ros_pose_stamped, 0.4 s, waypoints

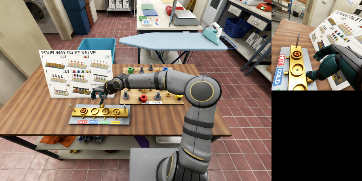R 389 374 962, -26 32 -91, 64 77 9, 41, tips 13 12 104, 20 66 105, 6 66 105. Base. Camera 17 160 1480, 65 0 -76, 1 -100 0
pose: {position: {x: 0.3892, y: 0.3740, z: 0.9616}, orientation: {x: -0.324, y: -0.923, z: -0.110, w: 0.177}}
gripper: {position: 0.0412}
thumb: {thumb_x: 0.0132, thumb_y: 0.0123, thumb_z: 0.1043}
index: {index_x: 0.0203, index_y: 0.0658, index_z: 0.1054}
middle: {middle_x: 0.0055, middle_y: 0.0664, middle_z: 0.1050}
base: {forward: 0.0000, left: 0.0000, turn_left: 0.000}

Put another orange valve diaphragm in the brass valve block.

pose: {position: {x: 0.4483, y: 0.2107, z: 0.9783}, orientation: {x: -0.543, y: -0.828, z: -0.105, w: 0.094}}
gripper: {position: 0.0413}
thumb: {thumb_x: 0.0134, thumb_y: 0.0130, thumb_z: 0.1046}
index: {index_x: 0.0204, index_y: 0.0660, index_z: 0.1054}
middle: {middle_x: 0.0056, middle_y: 0.0671, middle_z: 0.1051}
base: {forward: 0.0000, left: 0.0002, turn_left: 0.000}
